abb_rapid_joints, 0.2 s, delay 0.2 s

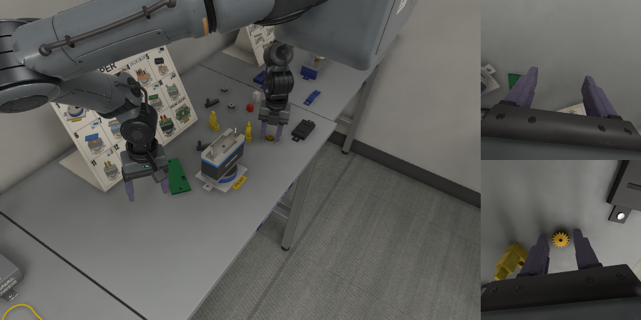R joints 49 42 -123 100 -30 -38 23, 205 -231 17, 0 0 -100, -92 -38 0, 40. L joints 67 49 -121 111 -47 -29 109, 292 256 123, 0 0 -100, 58 82 0, 70. Torso joints 647. Base. Camera -190 706 858, 34 -64 -69, -84 -54 8
T_ROB_R: MoveAbsJ [49.1,41.9,-123.1,99.8,-30.1,-37.7,23.2], vmax, fine, tool0;
T_ROB_R: g_MoveTo 39.8;
T_ROB_L: MoveAbsJ [67.3,49.4,-121.0,110.7,-47.3,-29.4,108.7], vmax, fine, tool0;
T_ROB_L: g_MoveTo 70.2;
Set_torso [647.3];
Set_base [0.0,0.0,0.0];

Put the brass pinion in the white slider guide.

T_ROB_R: MoveAbsJ [48.8,41.7,-123.1,99.3,-29.8,-37.6,23.0], vmax, fine, tool0;
T_ROB_R: g_MoveTo 13.8;
Set_base [0.1,0.0,0.0];
